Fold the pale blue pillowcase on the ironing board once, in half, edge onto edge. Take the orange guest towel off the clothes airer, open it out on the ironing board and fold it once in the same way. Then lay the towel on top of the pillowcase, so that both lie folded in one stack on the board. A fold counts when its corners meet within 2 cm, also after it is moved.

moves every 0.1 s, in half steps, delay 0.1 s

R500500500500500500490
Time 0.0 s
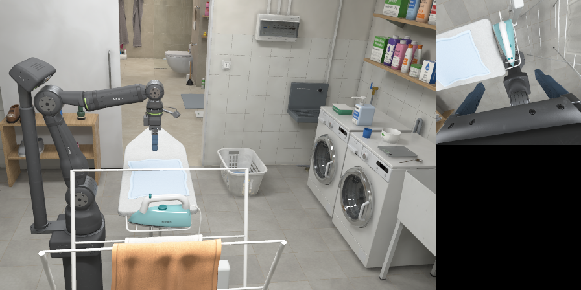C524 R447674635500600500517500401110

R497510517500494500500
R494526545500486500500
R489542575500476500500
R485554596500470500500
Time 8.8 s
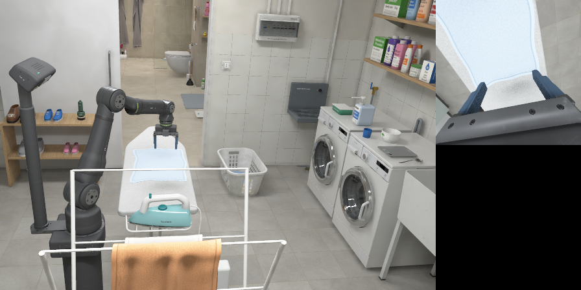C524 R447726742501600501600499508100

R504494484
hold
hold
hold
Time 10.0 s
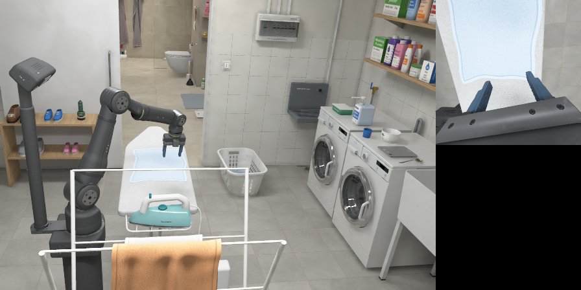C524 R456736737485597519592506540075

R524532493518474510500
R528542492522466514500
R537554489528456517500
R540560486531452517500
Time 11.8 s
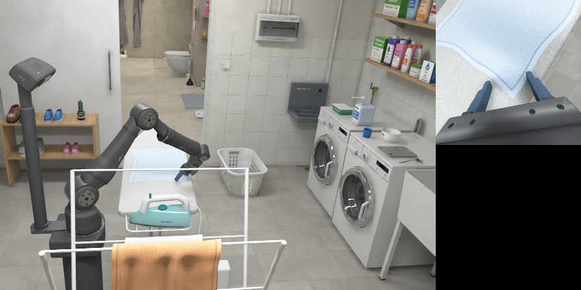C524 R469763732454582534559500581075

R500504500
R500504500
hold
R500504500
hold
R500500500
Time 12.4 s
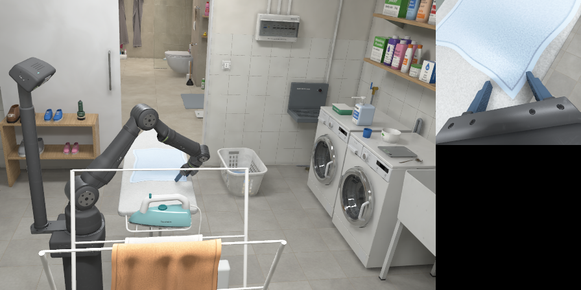C524 R469764732454582534559500581075

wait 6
R500502500
R500504500
hold
hold
hold
R500506500
hold
hold
hold
R500506500500500500500
hold
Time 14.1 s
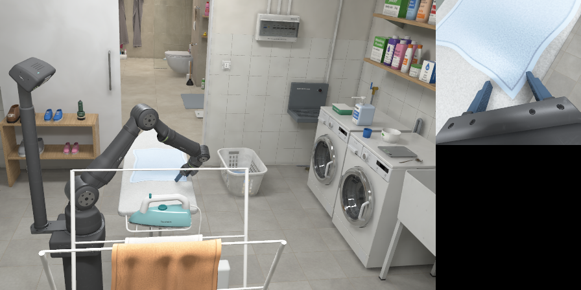C524 R469764732454582534559499581075

hold
R500504500497500500460
R500504500497500500460
R499504501497500500460
hold
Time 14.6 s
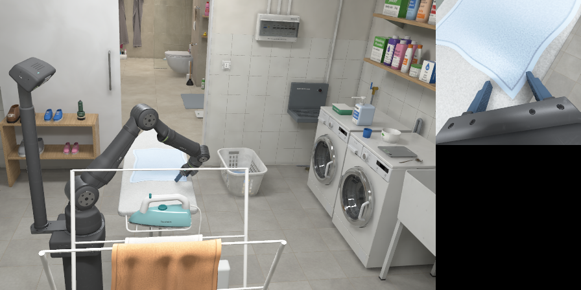C524 R469764732454582534558499581067

R499504499499500501460
R499506499500500500490
R499506499500500500490
R499506499497500500490
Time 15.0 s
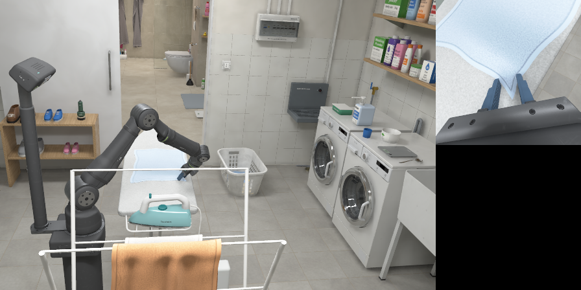C524 R469764733454582535558498581035

R499504499497500500490
R499506499497500500490
R499506499499500501490
R499506499499500501492
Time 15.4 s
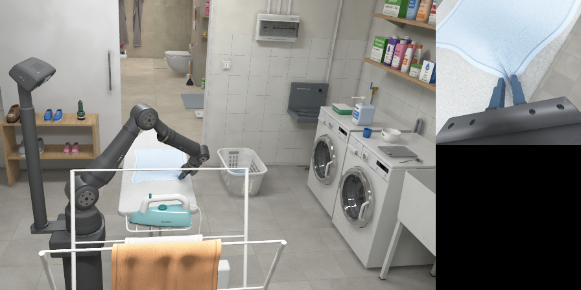C524 R469764733454582534559499581010

R499506499499500501495
hold
hold
hold
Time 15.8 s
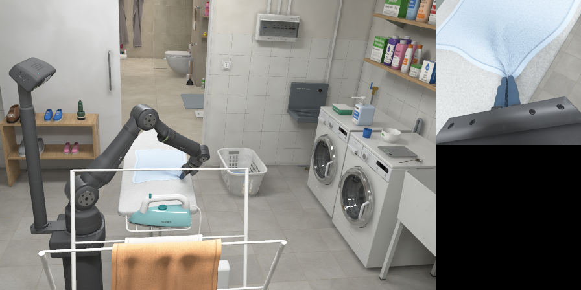C524 R469764733454582534559499581002

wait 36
R497472511
R494442525499502499500
R490420541499506499495
R490416549497512500500
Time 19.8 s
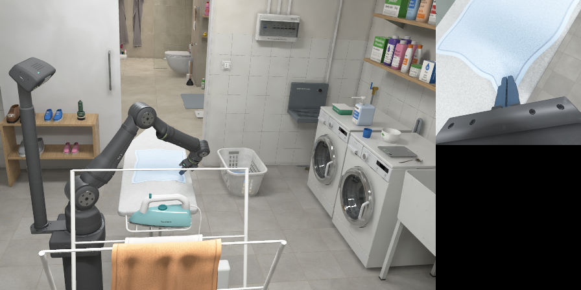C524 R468754737455582535560499580001

R490432547494518500500
R495464527
hold
hold
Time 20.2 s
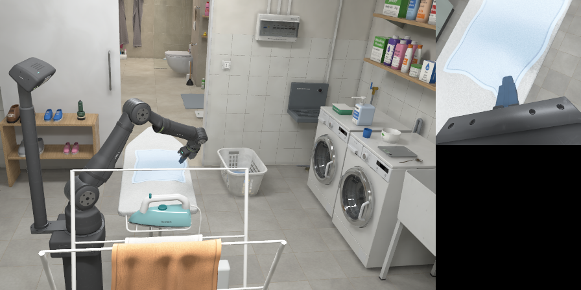C524 R467745743458583536566501575000

hold
R500500500500500500540
R500500500500500500540
R500500500500500500540
R500500500500500500540
R500500500500500500540
R500500500500500500534
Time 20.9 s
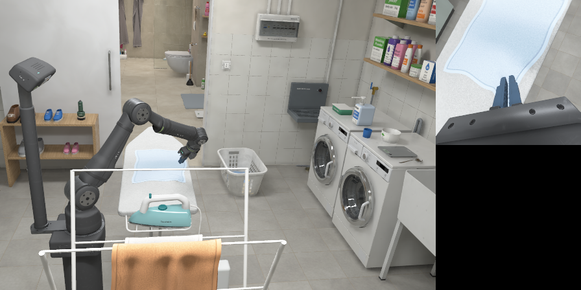C524 R467745743458583536566501575027

hold
hold
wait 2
R504470496
R504440496499502499500
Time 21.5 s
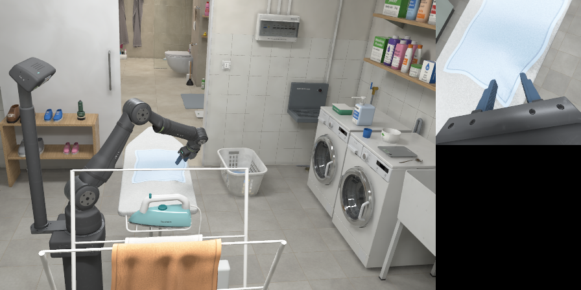C524 R467745743458583536566502575050

R489422508492514494500
R467430526482524490500
R456450535478528488500
R457476533479528490500
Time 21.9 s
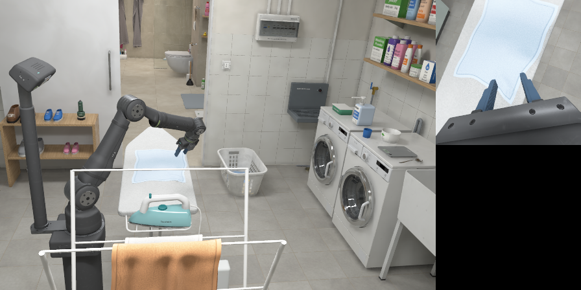C524 R463731746466588533574504567050

R459490532482526490500
R456492532482526490500
R457490533482526490500
R459490532483526491500
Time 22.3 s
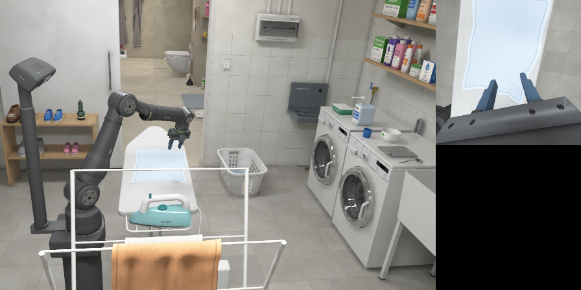C524 R454728753478594526586506551050

R457490533482526490500
R454492533482526490500
R442488540476532487500
R436486546472538486500
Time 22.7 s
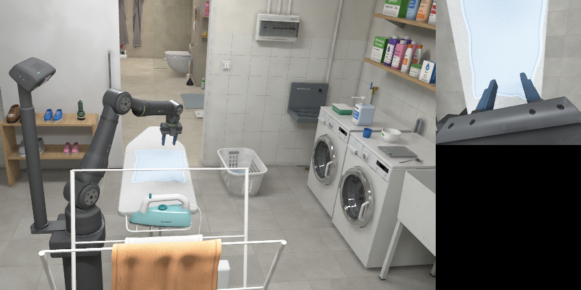C524 R445726760489598517594505533050

R434486547472538486500
R449488536479530490500
R469492519489518494500
hold
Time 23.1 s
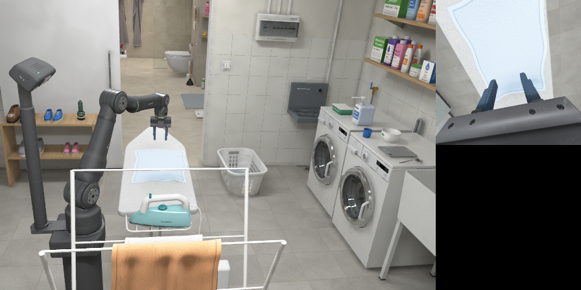C524 R433723768500600501600500509050

R500500500
hold
R503502497501498501517
R516516485507492504500
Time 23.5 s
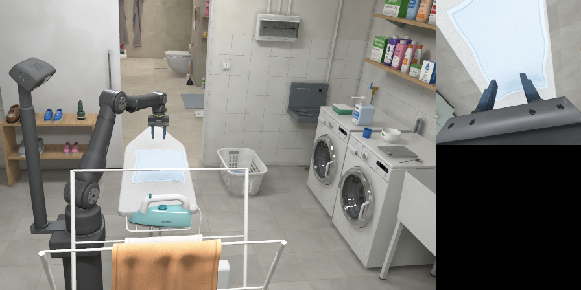C524 R433723768500600500600500508050

R533530468515482507500
R550544451524474510500
R557550444528470512500
R554548447525472512500
